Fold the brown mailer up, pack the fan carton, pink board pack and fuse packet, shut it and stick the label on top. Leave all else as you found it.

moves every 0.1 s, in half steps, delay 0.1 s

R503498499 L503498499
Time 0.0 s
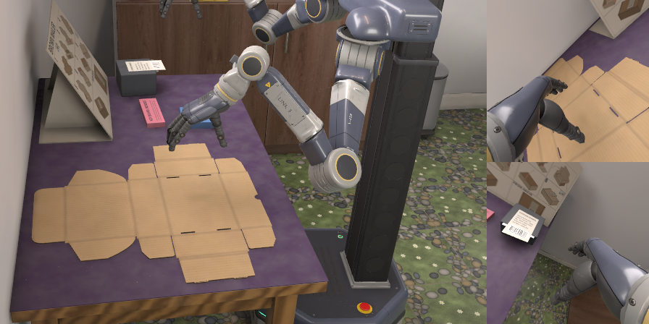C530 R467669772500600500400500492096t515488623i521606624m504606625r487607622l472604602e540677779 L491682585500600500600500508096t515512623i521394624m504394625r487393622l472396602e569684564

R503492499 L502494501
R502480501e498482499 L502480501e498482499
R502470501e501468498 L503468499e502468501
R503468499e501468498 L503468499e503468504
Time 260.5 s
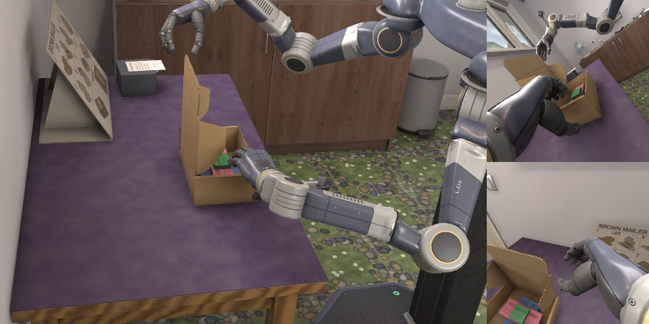C530 R478645637501578437404483478041t515518624i522575625m504575625r487575621l472577609e558664689 L522695567478579558527562426067t515494624i521412625m504412625r487412621l472410609e611685500

L492532506
L498532501
L500530500
L502522499
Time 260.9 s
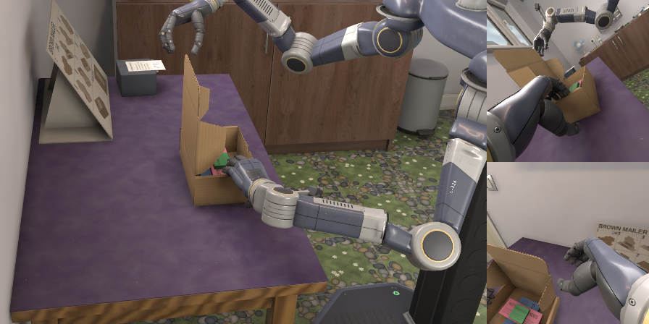C530 R478645637501578437404483478041t515518624i522575625m504575625r487575621l472577609e558664689 L519701569478578558527562427069t515494624i521411625m504410625r487410621l472410609e609687503

Lm500505500r500504501
Lm500502500r500505501
hold
Rt500504500i499496500m500496500r500495500l500495500 L502494499r500504500
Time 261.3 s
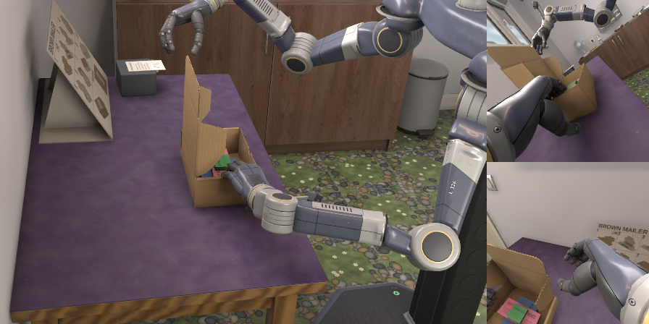C530 R478645637501578437404483478041t515518624i522575625m504574625r487575621l472577609e558664689 L519704569478578558527562426067t515494624i521412625m504413625r487410622l473409609e609688504

L501478494498502500500m500499500r500504500
R505498489504502501500i500496500m500496500 L500464490l500501500e490480483
R514498458512504503500t500499500i500501500m500501500e496494499 L503468486500502500500
R524498430519506506500t500508499i500496500m500498500 L506484483r500499500
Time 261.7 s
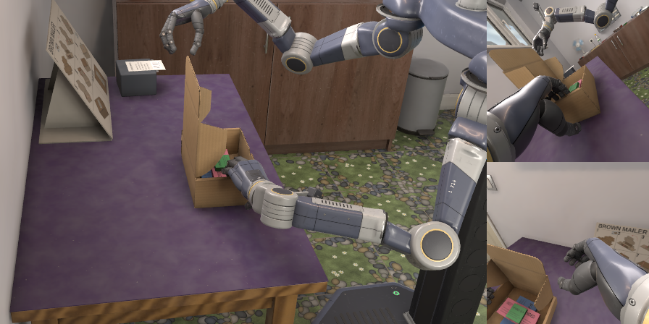C530 R478645636500578438404483479034t515522624i521571625m504571625r487570621l472572609e558664689 L519700568479579557527561426067t515494624i521412625m504412625r487413622l472410609e608686502

R525500420521506507500t500503500i500498500m500499500 L506504485r500498500
R522500421521504505500t500509498i500495499m500497499 L505518489l500501500
R520502424519504505500t500498501i500501501m500500501 L503528495
R519502428518504504500i500501501m500500501 L502530499m500501500l500501501
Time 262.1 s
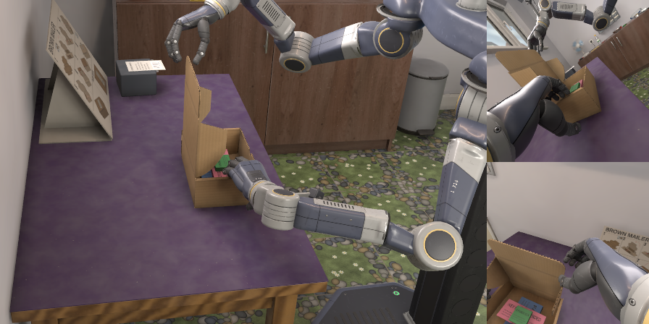C530 R482646621495587450404483480027t515527623i521568625m504569625r487570621l472572609e555661686 L520700565479579558526562426068t515494624i521411625m504411625r487412622l473411609e609686501

R517504428518504504500e472472471 L502526500i500504500
R512504437516502504500 Li500507501m500507501l500499500
R506502464 Li500509501m500509501
R502500490502500500500 Li500510501m500510500r500503500
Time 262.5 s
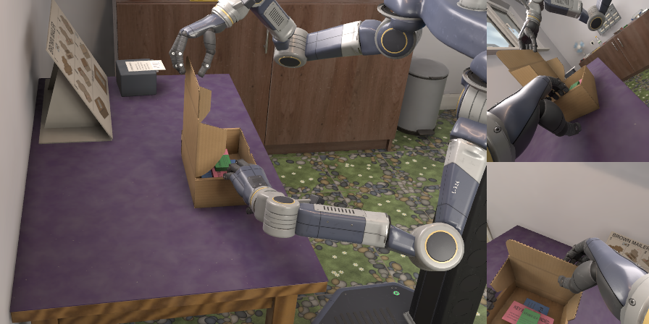C530 R485647606491592462404482480030t515524625i521569626m504569626r487570621l472572609e549656680 L520702564478577559525564427073t515494624i521406625m504406625r487409622l473411609e610687502

Li500512501m500512500r500504500
Li500513501m500512500
Li500513501m500513500r501504500
Li500513500m500513500
